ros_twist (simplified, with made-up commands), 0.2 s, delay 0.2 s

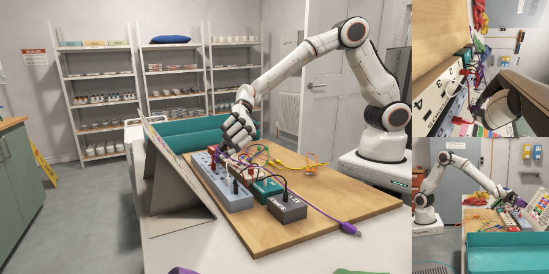R 722 -227 125, 80 -14 -58, 24 97 10, 0, tips 23 52 176, 23 82 178, 9 64 89, -14 61 80, -31 59 72. Base. Camera 1134 312 388, -53 -80 -29, -82 57 -6

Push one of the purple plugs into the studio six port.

twist: {linear: {x: -0.002, y: 0.001, z: -0.015}, angular: {x: 0.00, y: 0.00, z: 0.00}}
gripper: {position: 0.000}
thumb: {thumb_x: -0.003, thumb_y: -0.053, thumb_z: 0.024}
index: {index_x: -0.008, index_y: 0.049, index_z: 0.020}
middle: {middle_x: 0.000, middle_y: 0.000, middle_z: 0.000}
ring: {ring_x: 0.000, ring_y: 0.000, ring_z: 0.000}
little: {little_x: -0.003, little_y: 0.000, little_z: -0.005}
cmd_vel: {linear: {x: 0.000, y: 0.000}, angular: {z: 0.00}}
